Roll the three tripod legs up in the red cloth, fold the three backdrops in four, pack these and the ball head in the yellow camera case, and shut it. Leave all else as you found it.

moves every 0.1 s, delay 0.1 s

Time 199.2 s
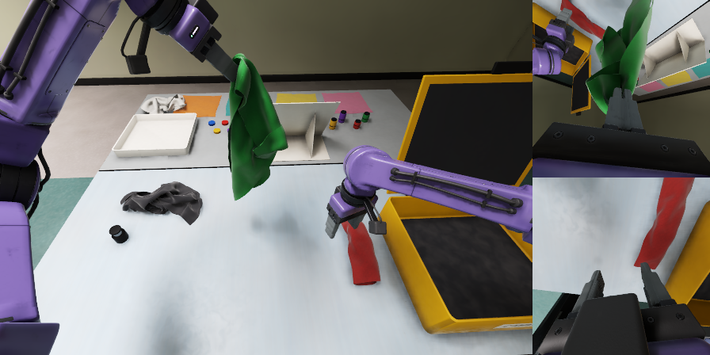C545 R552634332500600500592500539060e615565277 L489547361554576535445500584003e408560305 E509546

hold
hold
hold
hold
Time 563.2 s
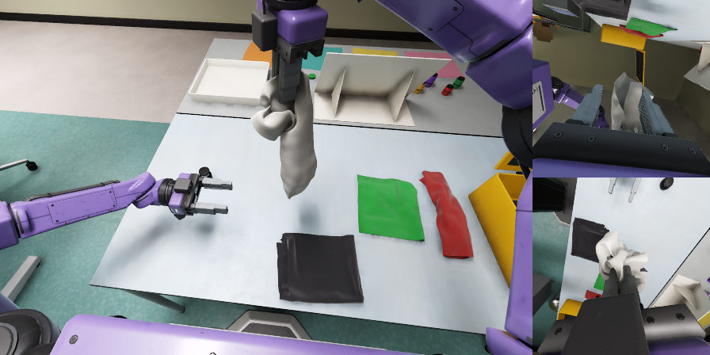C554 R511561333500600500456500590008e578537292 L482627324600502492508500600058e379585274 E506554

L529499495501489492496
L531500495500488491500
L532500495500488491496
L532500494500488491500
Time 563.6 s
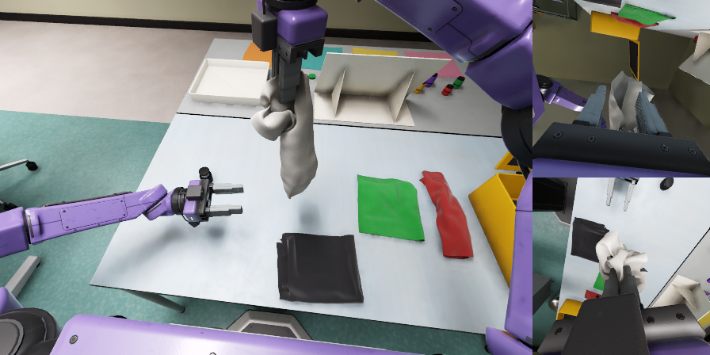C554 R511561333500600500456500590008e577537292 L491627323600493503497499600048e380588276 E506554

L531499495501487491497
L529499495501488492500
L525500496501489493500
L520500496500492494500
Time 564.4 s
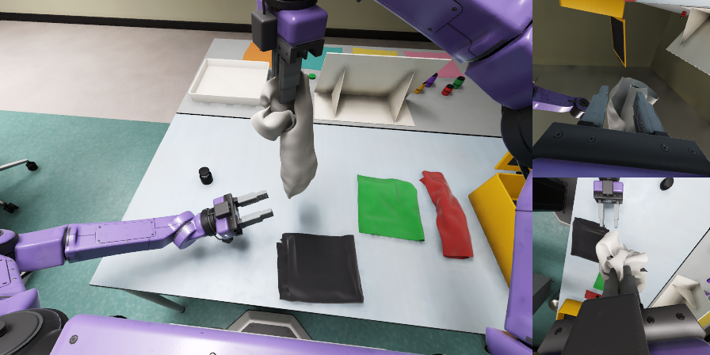C554 R511561333500600500456500590008e577537292 L506627320595478523476500597041e386601278 E506554

hold
L501499500
L503498500500500500497
L507497500
L511495500500500500497
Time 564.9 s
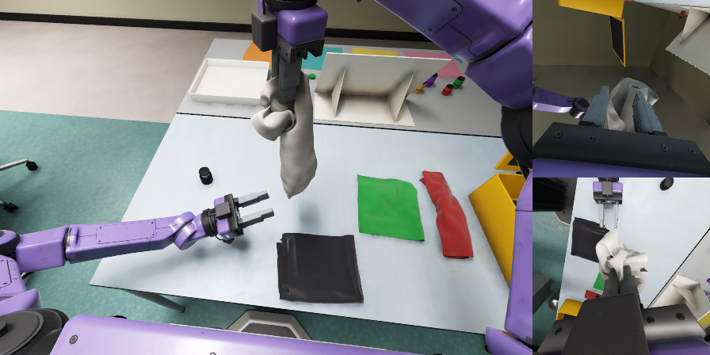C554 R511561333500600500456500590008e577537292 L507627320595478524476500597038e386601278 E506554

L515494500
L517494500
L518494500
L518494501
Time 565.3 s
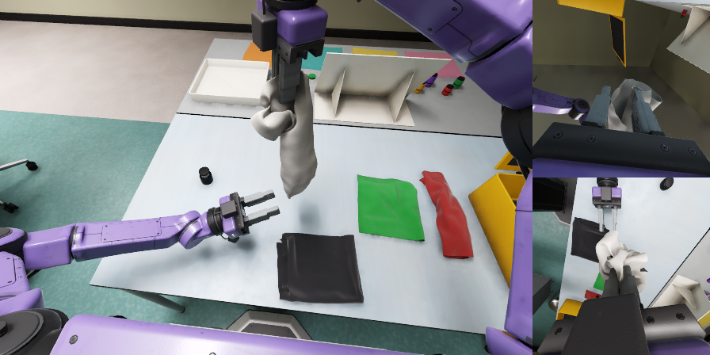C554 R511561333500600500456500590008e577537292 L511625321595478524476500597035e388603279 E506554

L518494502
L518495503
L519496504
L519496504
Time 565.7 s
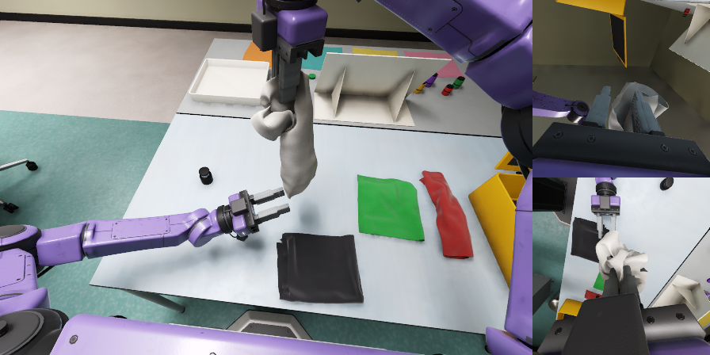C554 R511561333500600500456500590008e577537292 L517623321595478523476500597035e391605282 E506554

L517496505
L515496504
L511497504
L508498503e506508501
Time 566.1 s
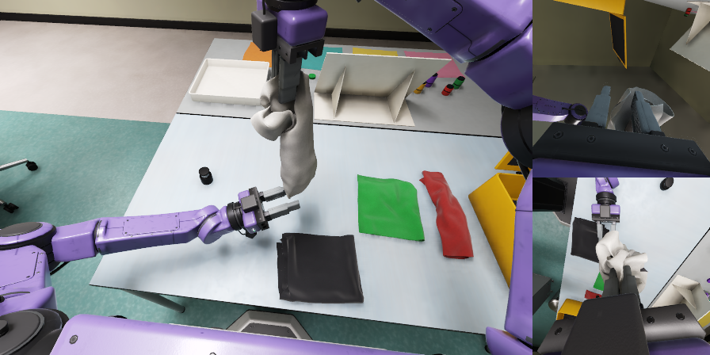C554 R511561333500600500456500590008e577537292 L523622323595478523476500597035e395608285 E506554

hold
hold
hold
hold
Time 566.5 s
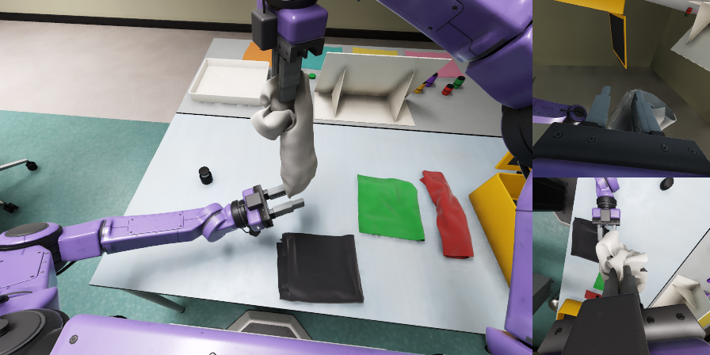C554 R511561333500600500456500590008e577537291 L525621323595478523476500597035e396610285 E506554

hold
L500500500500500500465
hold
hold
hold
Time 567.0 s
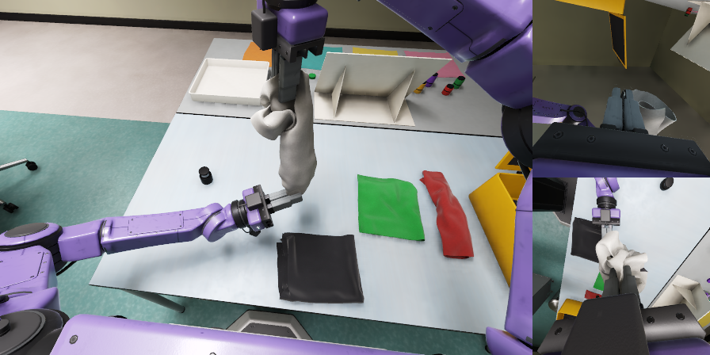C554 R511561333500600500456500590008e577537291 L525621323595478524476500597006e396610285 E506554

hold
hold
hold
hold
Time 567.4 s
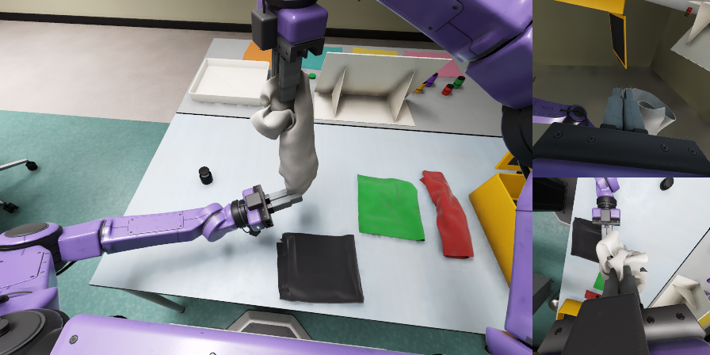C554 R511561333500600500456500590008e577537291 L525621323595478524476500597006e396610285 E506554

hold
hold
hold
hold
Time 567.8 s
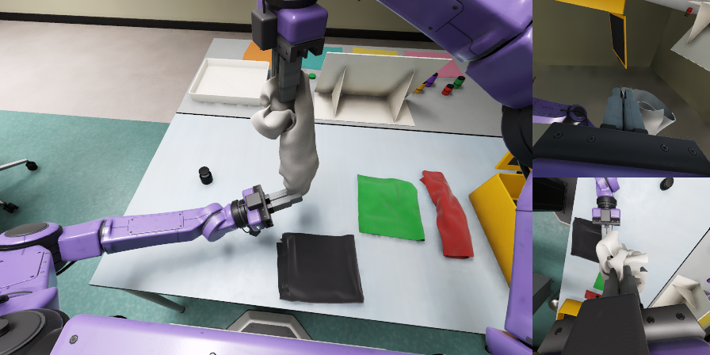C554 R511561333500600500456500590008e577537291 L525621323595478523476500597006e396610285 E506554

hold
hold
hold
hold
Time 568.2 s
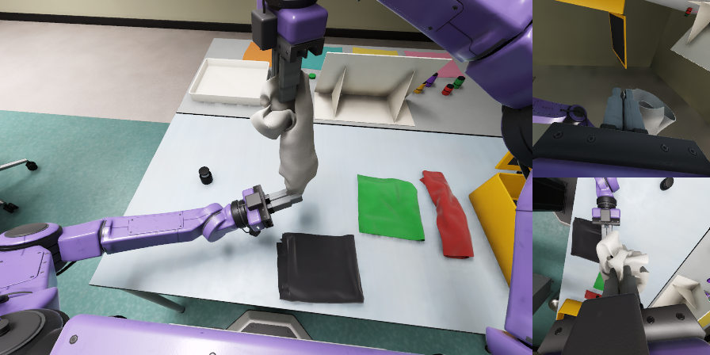C554 R511561333500600500456500590008e577537291 L525621323595478524476500597006e396610285 E506554

hold
hold
hold
hold
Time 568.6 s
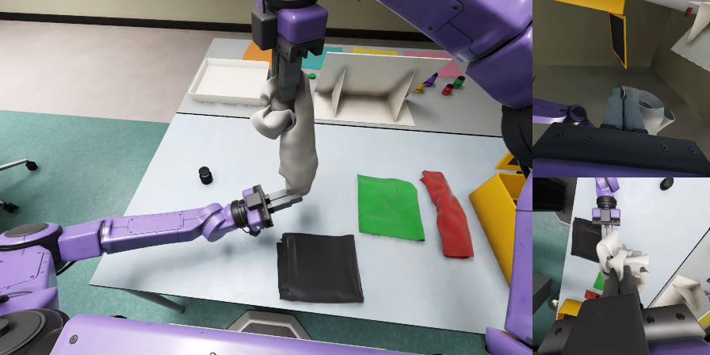C554 R511561333500600500456500590008e577537291 L525621323595478524476500597006e396610285 E506554

hold
hold
hold
hold
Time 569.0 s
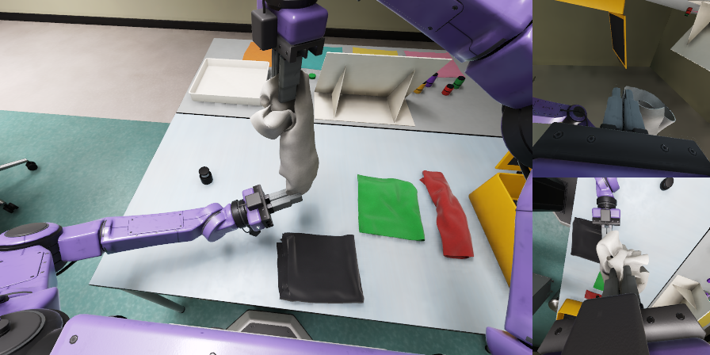C554 R511561333500600500456500590008e577537291 L525621323595478524476500597006e396610285 E506554

hold
hold
hold
hold
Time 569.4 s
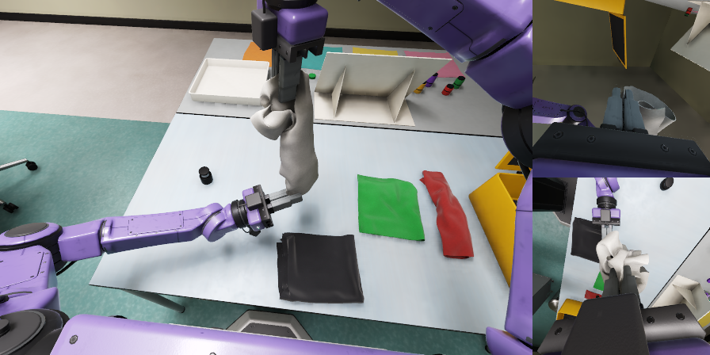C554 R511561333500600500456500590008e577537291 L525621323595478523476500597006e396610285 E506554

hold
hold
hold
hold
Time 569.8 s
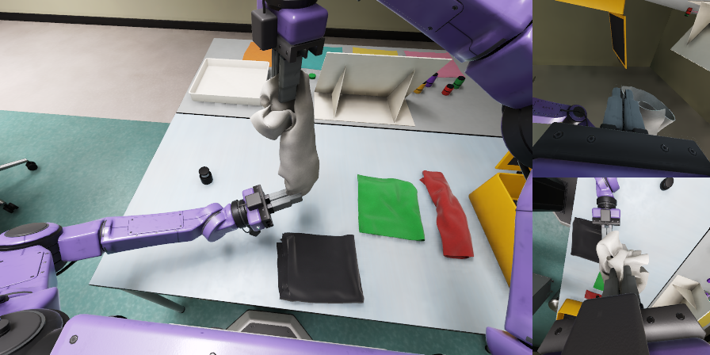C554 R511561333500600500456500590008e577537291 L525621323595478523476500597006e396610285 E506554

hold
hold
hold
hold
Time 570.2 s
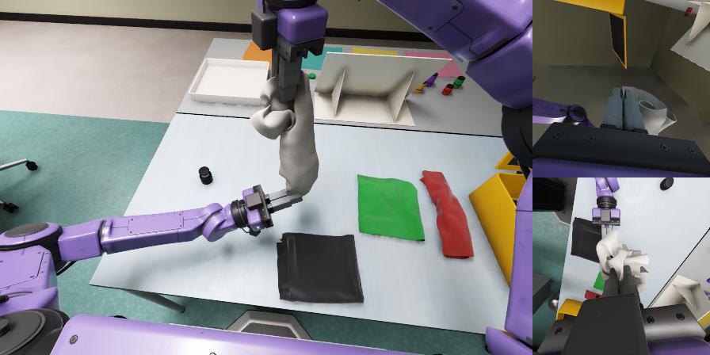C554 R511561333500600500456500590008e577537291 L525621323595478523476500597006e396610285 E506554

hold
hold
hold
L500500500
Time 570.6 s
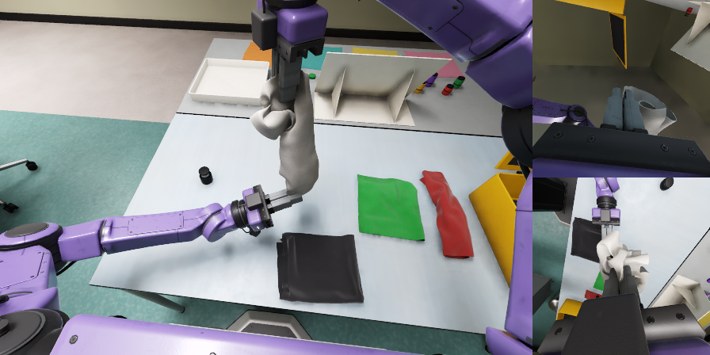C554 R511561333500600500456500590008e577537292 L525621323595478523476500597006e396610285 E506554

hold
hold
hold
hold
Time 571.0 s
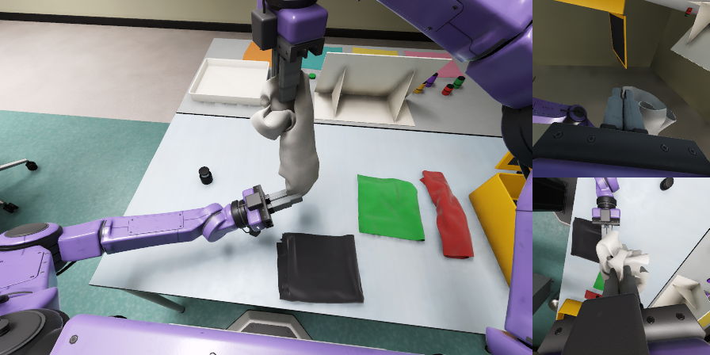C554 R511561333500600500456500590008e577537291 L525621323595478524476500597006e396610285 E506554

hold
hold
R501500500500501500500 L499499501
R503500500500502500500 L497498501501501501500e497498498
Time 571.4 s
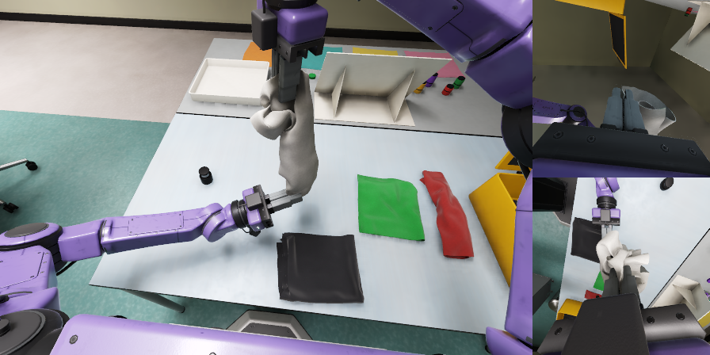C554 R511561333500600500456500590008e577537291 L525621323595478523476500597006e396610285 E506554

R505500501500504500500 L493497503501501503500e494494497
R507501502500505500500 L490495505502501505500e490489497
R509502503500508500500 L486494508502501507500
R511503504500510500500 L482491511503502509500
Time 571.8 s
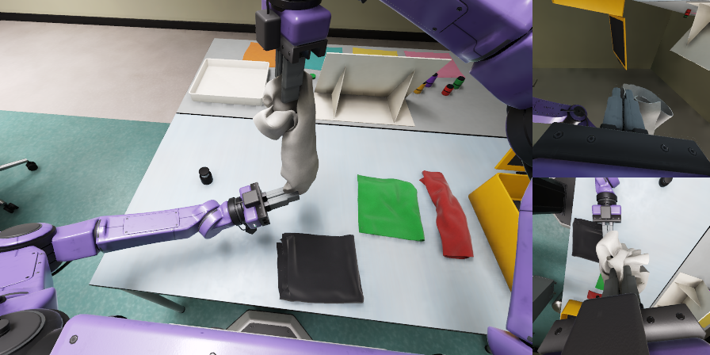C554 R513561334500600500460500592008e578537291 L522621325596481522477498597006e395608284 E506554

R514503505500513500500 L479489513503502510500
R515504506500514500500 L478488514504503511500
R516506506500515500500 L477488515504503512500
R516506507500515500500 L477487516504503512500
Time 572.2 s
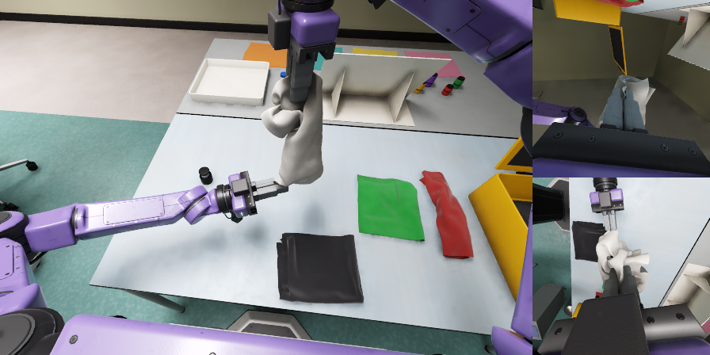C554 R517563335500600500474500596008e581536290 L516617329598491520480492598006e390599285 E506554

R516507508500515500500 L478487518504502513500
R516507509500515500500 L480487518504502513500
R516508510500515499500 L481486519505503513500
R516508510500516500500 L482485519505503512500
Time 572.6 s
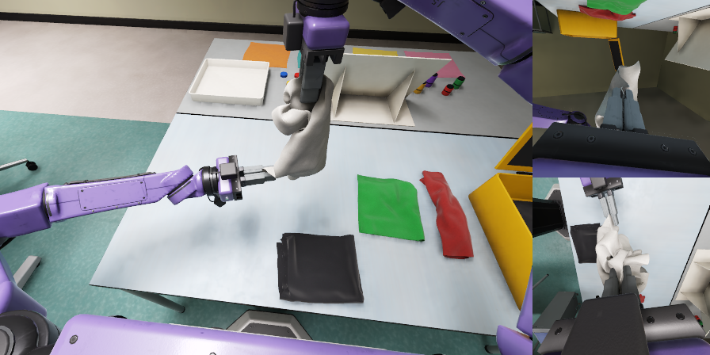C554 R522565338500600500490500600008e585536289 L509613334598504517484485598006e386586285 E506554

R516509511500516500500 L482485520505504512500
R516510511500516500500 L483485520505504512500
R515512511500516500500e508506501 L484484521505504513500
R516513512500516500500e508508502 L485484522506504513500
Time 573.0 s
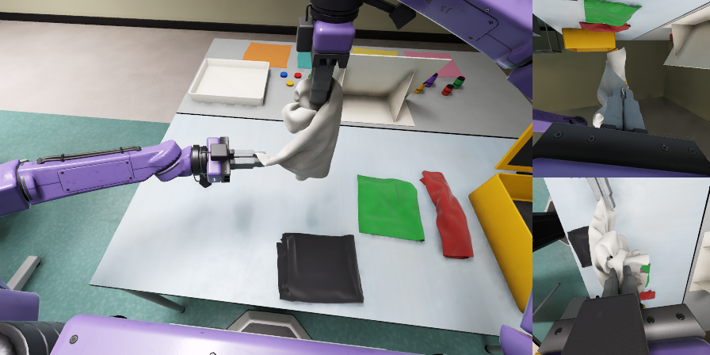C554 R527568341500600500508500600008e588537289 L503608340598516513490478597006e385574286 E506554

R516514513500516500500 L485483523506503513500
R516515514500516500500 L486483523506504513500e509465504
R515515515500516500500 L487483524505503513500
R515515516501516500500 L487483525506503512500
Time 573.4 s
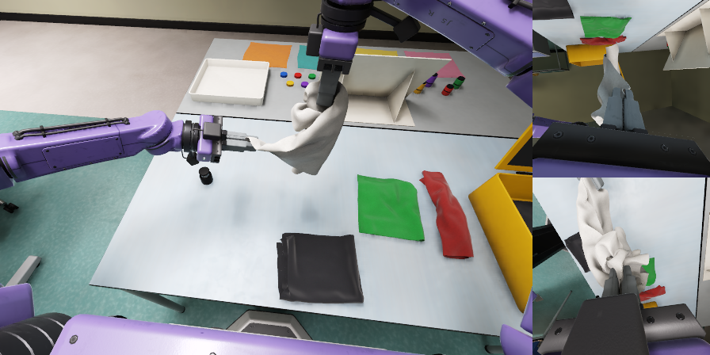C554 R532573346500600500526500597008e590539289 L498603348595529511498470596006e387563287 E506554

R514514516501516500500 L488484525506503512500
R514514517500516500500 L488485525506504512500
R513514518500517500500 L489485525506504513500
R512513519500517500500 L489486526505504513500
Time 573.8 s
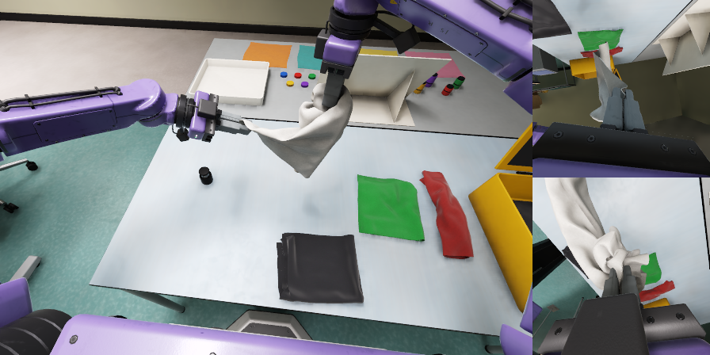C554 R537577351500600500543500590008e591541290 L494598356591541510506465593006e391554289 E506554

R512512520500518499500 L490486526506505512500
R512511522500518500500e493507506 L491487526506505512500
R512511524501519500500e491508508 L491487526506506511500
R511511525501519500500 L492488527505506511500
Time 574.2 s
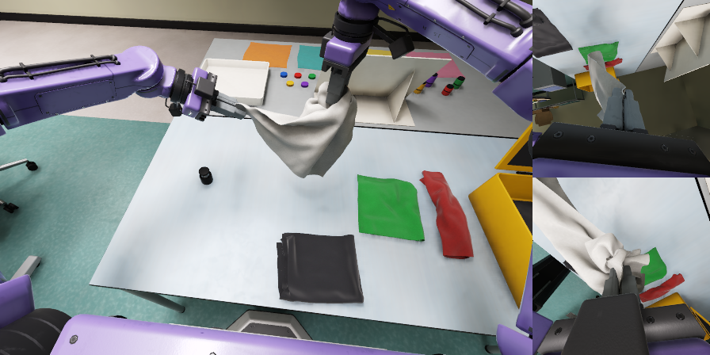C554 R541581358500600500560500580008e589542291 L491593365585553508516460590006e397548292 E506554

R510510525501518500500 L493489526505506511500
R509509525500517500500 L494490525505505510500
R507508522500514500500 L495492521505504509500
R506506518501512499500 L495494517504504507500
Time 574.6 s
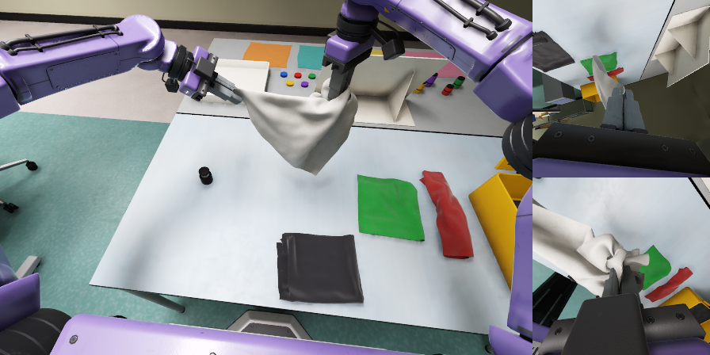C554 R544585366500600500574500567008e585545294 L488590373578562506527458587006e404544296 E506554

R504504513501509499500 L497496513502503505500
R503502508 L498497509501502504500
R502501504500503500500
L500499502501500501500
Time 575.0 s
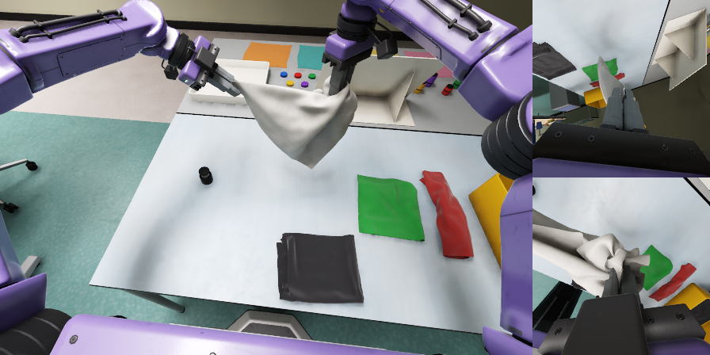C554 R546586370500600500580500559008e581546295 L487588377575566505532458585006e410543299 E506554

L500499500
R500500500
hold
hold
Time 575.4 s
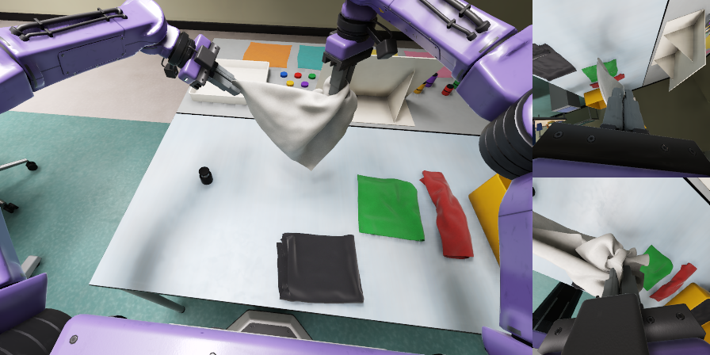C554 R546586371500600500581500559008e580546296 L487588377574567506532457584006e410543299 E506554

hold
hold
hold
hold
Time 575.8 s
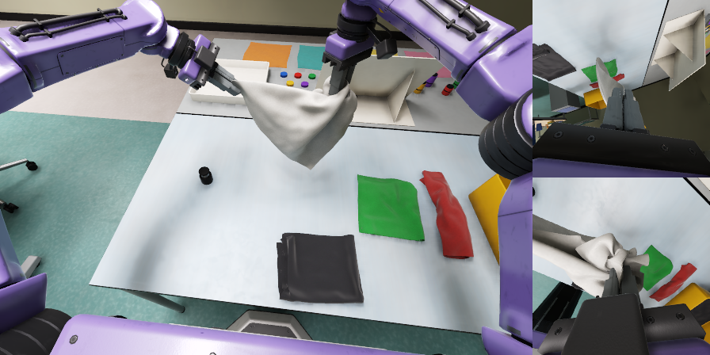C554 R546586371500600500581500559008e580546296 L487588377574567506532457584006e410543299 E506554

hold
hold
hold
hold
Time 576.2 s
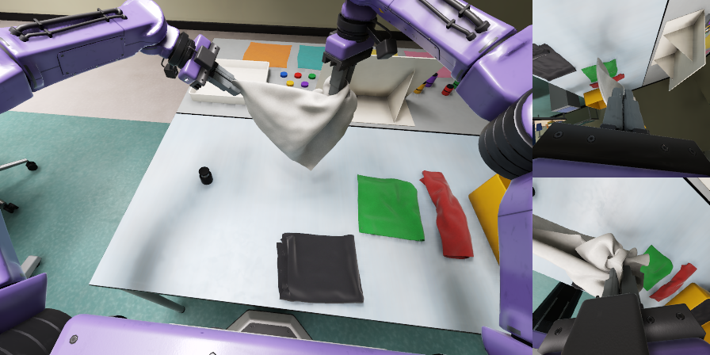C554 R546586371500600500581500559008e580546296 L487588377574567506532457584006e410543299 E506554

hold
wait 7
B501500500
B509500500
B524500500
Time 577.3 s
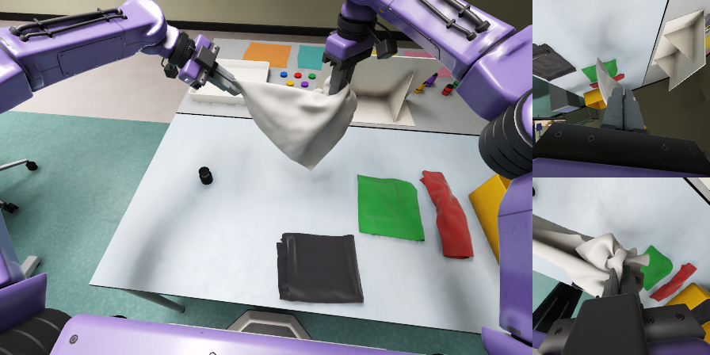C554 R546586371500600500581500559008e580546296 L487588378574567506532457584006e410543299 E506554

B540500501
B551500501
B558500501
B559500501
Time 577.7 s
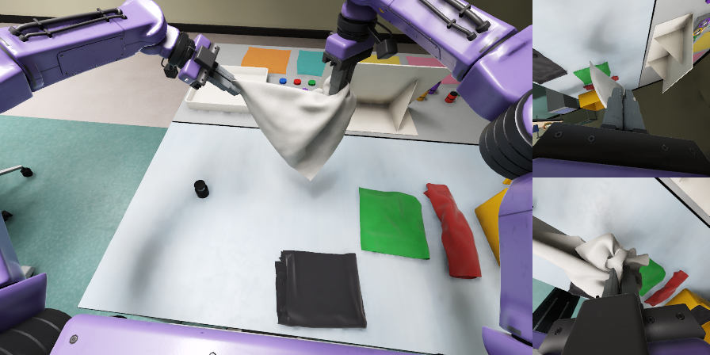C554 R546586371500600500581500559008e580546293 L487588377574567506532457584006e410543296 E506554

B554500501
B544500501
B531500500
B515500500
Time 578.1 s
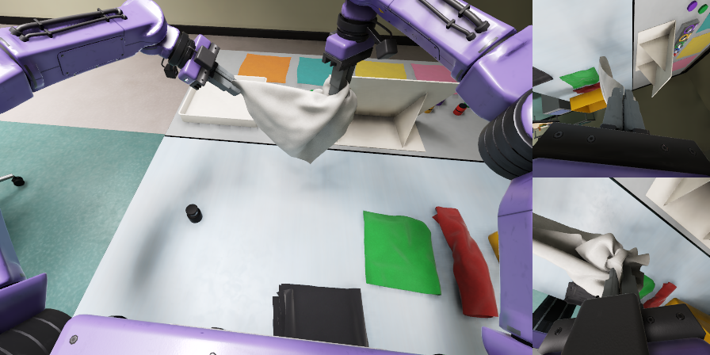C554 R546587370500600500581500559008e580546293 L487589377574567505532457584006e410543297 E506554

hold
hold
hold
hold
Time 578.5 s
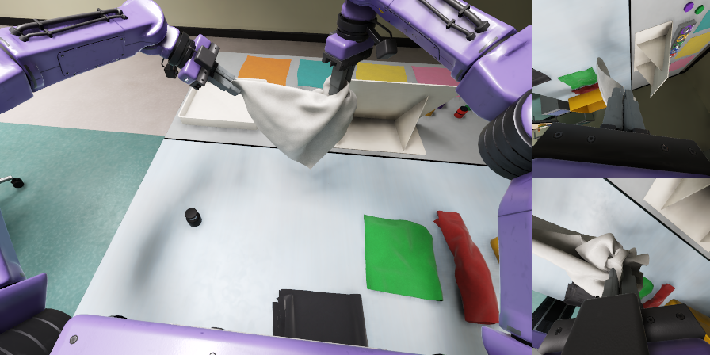C554 R546586371500600500581500559008e580546297 L487588378574567506532457584006e410543300 E506554

hold
hold
hold
hold
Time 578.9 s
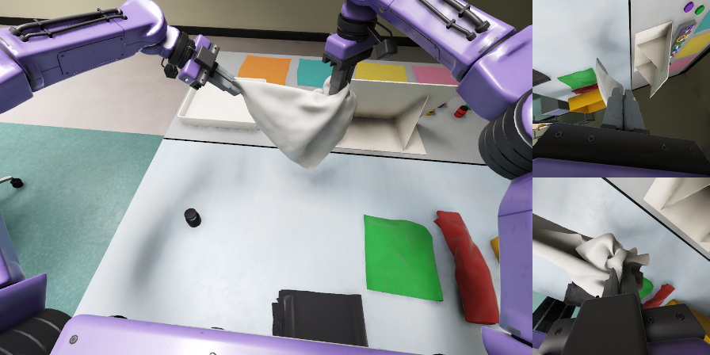C554 R546587371500600500581500559008e580546295 L487588377574567505532457584006e410543299 E506554

hold
hold
hold
R500502500 L500502500
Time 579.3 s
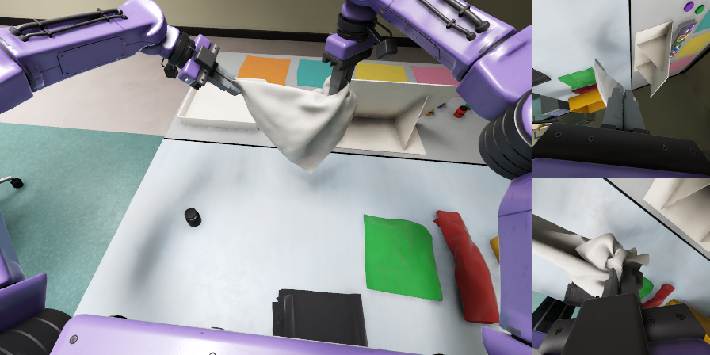C554 R546586371500600500581500559008e580546296 L487588377574567506532457584006e410543299 E506554

R500503499 L500503499
R500508499 L500507499501501500500
R500513499500501500500 L500511500
R500519499 L500516500501501500500
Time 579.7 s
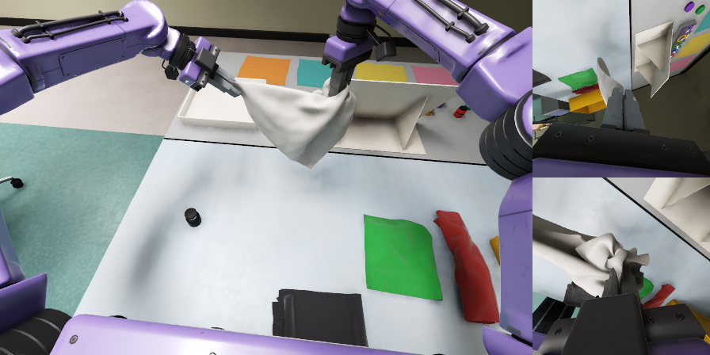C554 R546588371500600500581500559008e581547296 L487590377574567506533457584006e410543299 E506554

R500522499 L500519499502502500500
R500526497500501500500 L500522497
R500527496500502500500 L500524497503502500500
R500529495 L499525496503502501500
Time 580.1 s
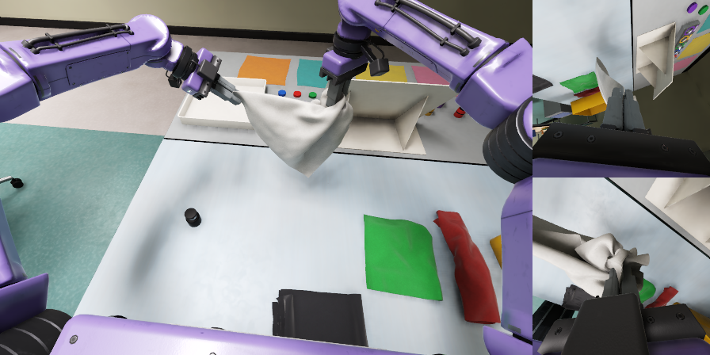C554 R546595370500600500581500558008e583549296 L487596377575566505534455583006e409546300 E506554

R499528494500502500500e513511499 L499524496503503501500
R499527494 L499523495
R499525493500502501500 L500521495502502500500
R499524492 L500520494503503500500
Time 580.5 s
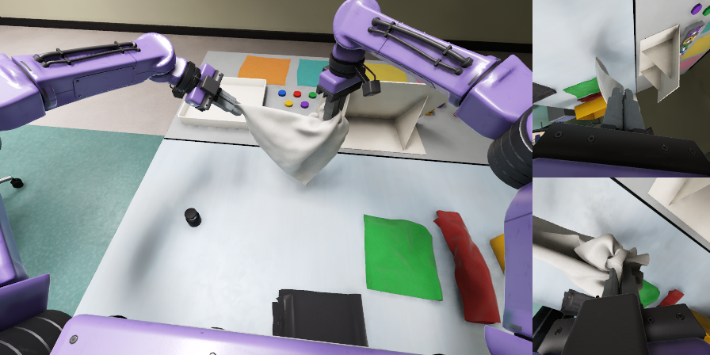C554 R545604368500600500582500557008e587552296 L487604376574567505536453580006e408548300 E506554

R499523490500502500500 L499519492504503500500
R499522487 L499518489504504501500
R499521484500502500500 L498517486504503501500
R499520481500502500500 L498517483503503500500
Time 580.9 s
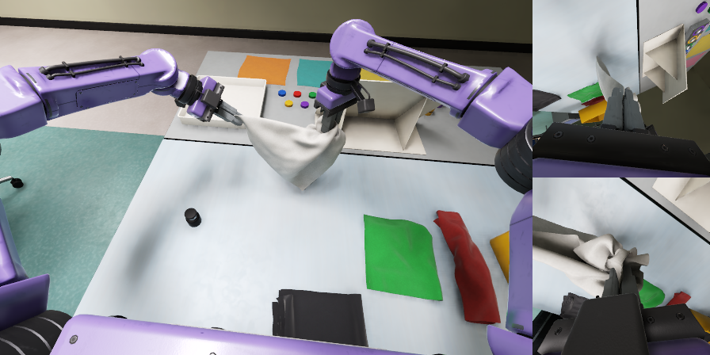C554 R545612365500600500583500555008e590554295 L487610373574567505539450577006e406551300 E506554

R498519479e517505494 L498516481504503500500
R498518477500502500500 L498515478504504500500
R497518475 L497515477504504500500
R498518474500502500500 L497514475503504500500
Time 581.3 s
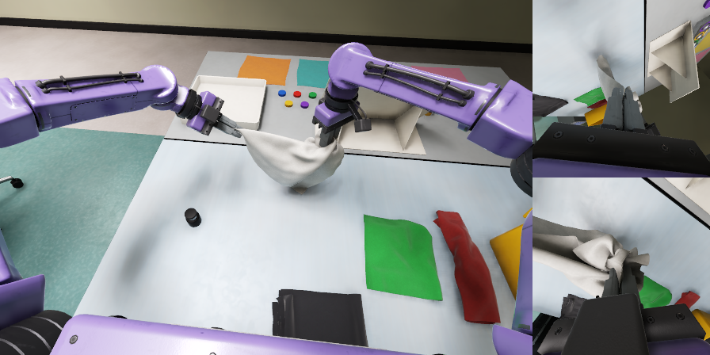C554 R544619358500600501584499554008e596555293 L486616367574567506542447574006e402552298 E506554

R497517473500502500500 L497514474503504501500
R497517472 L497513473503503501500
R497517472499502500500e514505493 L498512473504504501500
R497517472499502500500e513504493 L497512473504504500500
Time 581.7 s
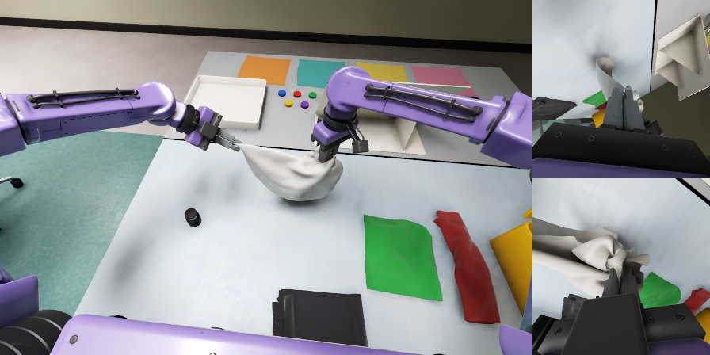C554 R543624350500600501585499552008e601555291 L485620359574567505545445570006e397553295 E506554

R498516473e513505493 L497511474504504500500
R498516473500502500500 L497511475503503500500
R498516474500502500500 L498510475503503500500
R497516475500502500500 L498509476503503500500
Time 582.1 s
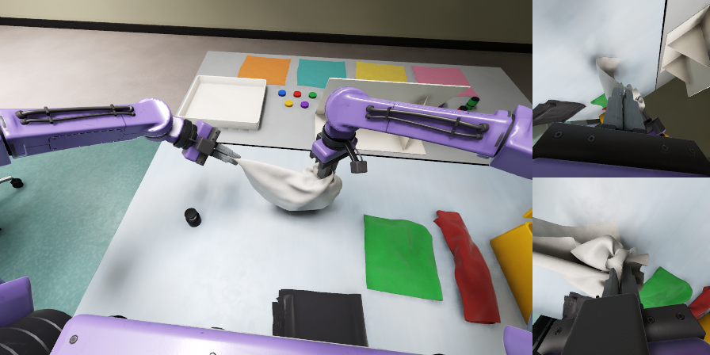C554 R543630341500600500586500550008e605556288 L484624350574567505548442566006e393553290 E506554

R497516475 L499508476
R497515475500502500500 L498508477502502500500
R497515475 L499508477502502500500
R497515475500502500500e507505496 L499508476502503500500
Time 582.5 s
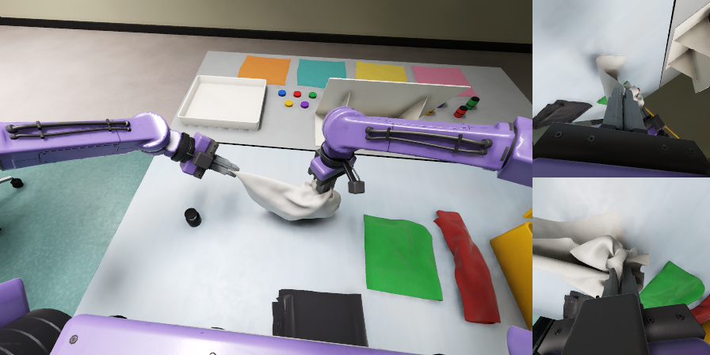C554 R542635333500600501587499549008e607557287 L484627343574567506549440563006e389554287 E506554

R497515475e508506496 L500508476502503500500
R497515474499502500500 L500508476502503501500
R497514474 L500507476503502501500
R497514474499502500500 L500507476502502501500
